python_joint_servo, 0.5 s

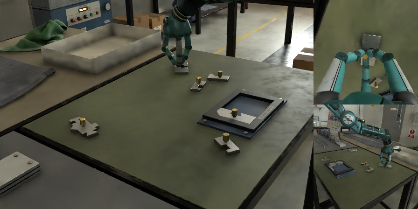R joints 33 40 39 32 -50 126, 568 -258 889, 0 0 -100, -99 -12 0, 7, tips 0 -12 152, 9 5 152, -10 6 152. Torso joints 811. Base. Camera -67 785 1336, 52 -73 -44, -83 -55 -5
arm.servo_j([0.568, 0.695, 0.677, 0.563, -0.880, 2.196])
arm.gripper.move(0.007)
arm.move_thumb(0.000, -0.012, 0.152)
arm.move_index(0.009, 0.005, 0.152)
arm.move_middle(-0.010, 0.006, 0.152)
torso.move(0.811)
base.move(0.000, 0.000, 0.000)

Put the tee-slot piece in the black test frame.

arm.servo_j([0.616, 0.691, 0.848, 0.653, -1.303, 1.865])
arm.gripper.move(0.037)
arm.move_thumb(0.000, 0.020, 0.129)
arm.move_index(-0.027, -0.016, 0.117)
arm.move_middle(0.026, -0.015, 0.116)
